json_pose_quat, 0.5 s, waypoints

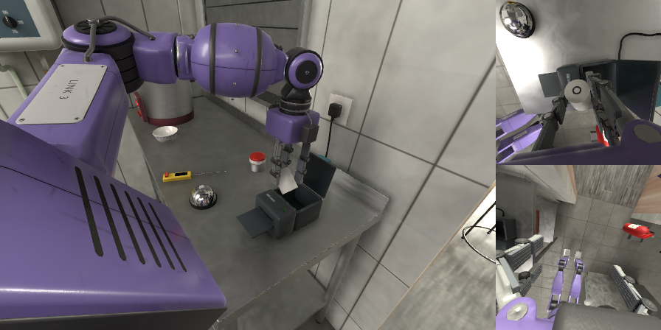R 608 9 325, 0 0 -100, 0 -100 0, 128. L 486 409 163, -4 1 -100, 100 7 -4, 42. Camera 173 75 490, 44 71 -56, 85 -53 0
{"right": {"position": [0.608, 0.009, 0.325], "rotation": [0.000, 1.000, 0.000, 0.001], "gripper": 0.128}, "left": {"position": [0.486, 0.409, 0.163], "rotation": [0.018, -0.680, -0.732, 0.013], "gripper": 0.042}}

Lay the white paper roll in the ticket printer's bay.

{"right": {"position": [0.608, 0.010, 0.325]}, "left": {"position": [0.532, 0.401, 0.153], "rotation": [-0.049, -0.705, -0.706, 0.047], "gripper": 0.036}}
